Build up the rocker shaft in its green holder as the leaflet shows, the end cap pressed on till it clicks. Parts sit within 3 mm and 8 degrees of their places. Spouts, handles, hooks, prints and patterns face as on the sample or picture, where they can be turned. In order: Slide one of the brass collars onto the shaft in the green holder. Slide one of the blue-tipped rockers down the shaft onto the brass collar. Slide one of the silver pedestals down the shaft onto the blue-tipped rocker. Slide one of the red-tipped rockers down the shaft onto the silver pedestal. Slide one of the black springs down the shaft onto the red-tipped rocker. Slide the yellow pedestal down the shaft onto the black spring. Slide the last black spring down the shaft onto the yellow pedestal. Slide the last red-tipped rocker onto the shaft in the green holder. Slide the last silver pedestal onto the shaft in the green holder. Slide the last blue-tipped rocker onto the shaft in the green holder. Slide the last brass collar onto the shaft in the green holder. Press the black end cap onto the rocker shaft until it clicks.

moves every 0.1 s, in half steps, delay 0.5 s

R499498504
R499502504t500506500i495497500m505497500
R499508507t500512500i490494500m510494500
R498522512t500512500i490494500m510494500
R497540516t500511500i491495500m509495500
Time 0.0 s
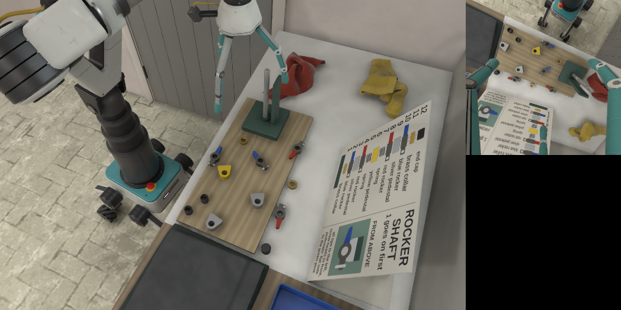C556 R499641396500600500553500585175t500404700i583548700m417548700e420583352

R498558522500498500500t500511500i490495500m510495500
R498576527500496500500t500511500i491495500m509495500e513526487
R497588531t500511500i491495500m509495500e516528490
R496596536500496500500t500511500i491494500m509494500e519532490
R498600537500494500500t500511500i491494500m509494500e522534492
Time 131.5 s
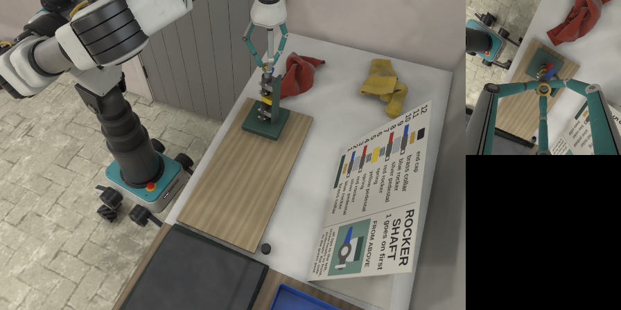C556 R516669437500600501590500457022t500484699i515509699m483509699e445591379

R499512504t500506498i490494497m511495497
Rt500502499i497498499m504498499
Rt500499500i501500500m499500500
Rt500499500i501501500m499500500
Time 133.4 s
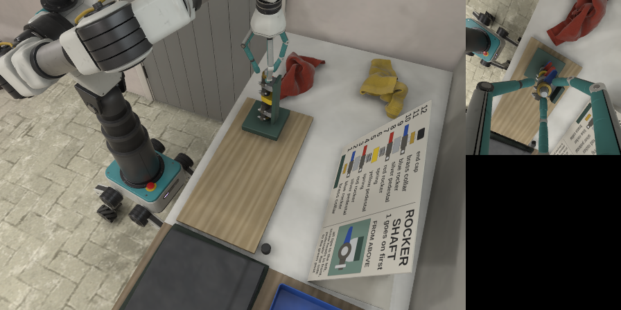C556 R516675437500600501590500457037t500475699i521513699m478513699e446594378

R435506487500494500500t500503500i495497499m505497499
R442516454499488502500t500501500i500499500m500499500
R454526415499480502500t500503499i497497499m504498499e460512417
R466534385499472502500t500499501i502501501m498501501e453522403
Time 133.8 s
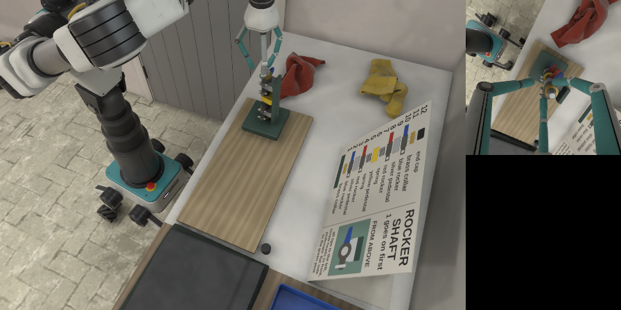C556 R510672440500600500590500457037t500475699i521513699m478513699e444591377

R481540367500468500500t500499501
R493546359500466500500
R506548356500466500500
R513550357499466502500e462556418
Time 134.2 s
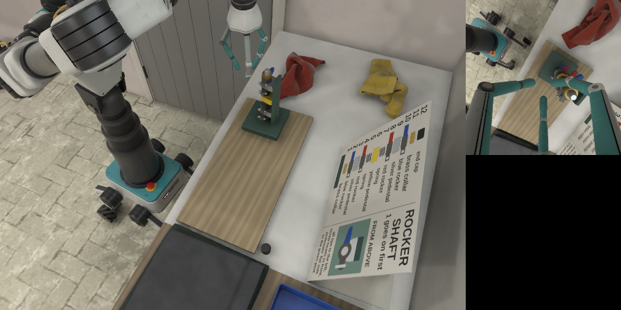C556 R501673437500600500592500460033t500476699i519511699m480511699e439588372

R517550358499466502500e464554428
R519550359497466500500
R519552359497466500500
R522552359497468500500
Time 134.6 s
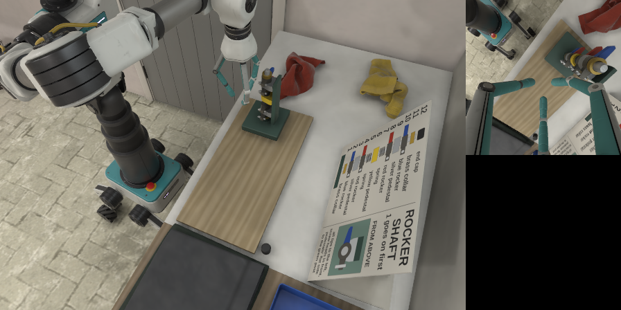C556 R498679417501600500597500476035t500476700i521512700m479512700e432592357

R520552358497468500500
R522552359498468499500e470554454
R522552359498468499500e475550461
R522554359500468500500e479552466
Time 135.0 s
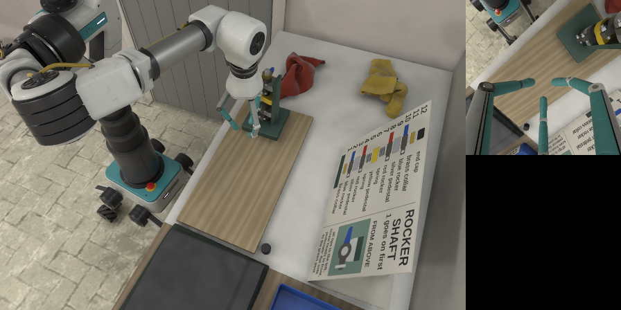C556 R501687395500600501600500493035t500476700i521512700m479512700e426600345

R522554359498468499500e486552473
R522558359497466500500e492556478
R522562362497466500500e496554483
R521566366497468500500e502556488
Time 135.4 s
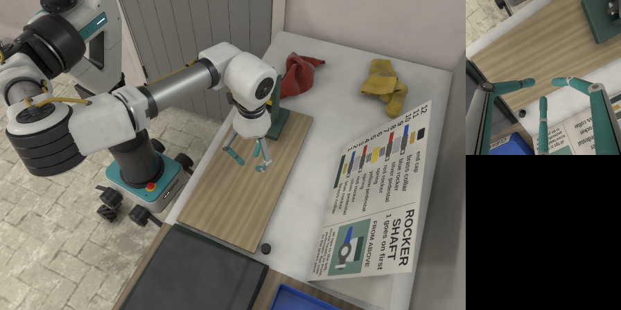C556 R504695374500600500599500510035t500476700i521512700m479512700e422609337

R518572382498474499500e509558492
R514576402498480499500e514558496
R508568434e510548498
R505554463e510536501
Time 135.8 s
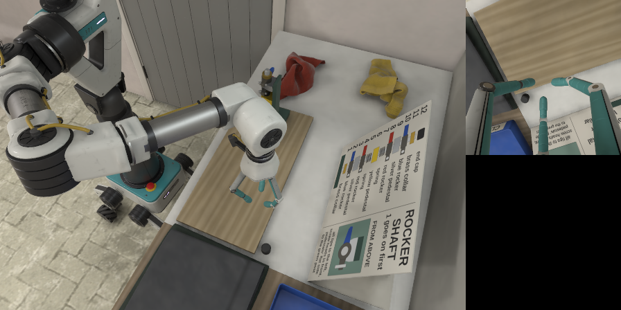C556 R508704352500600500596500527035t500476700i521512700m479512700e419616332

R502534486
hold
hold
hold
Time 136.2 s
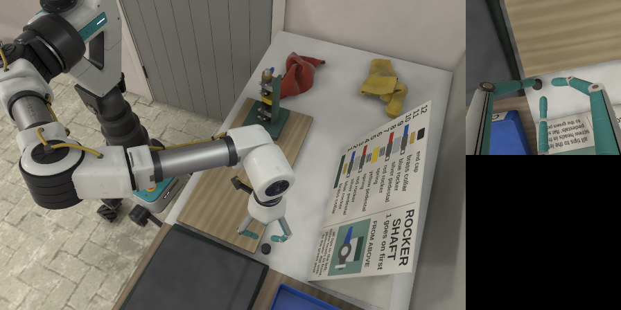C556 R511715334500600500592500540035t500476700i521512700m479512700e419625331

hold
R499508502
R499520502
R497530500
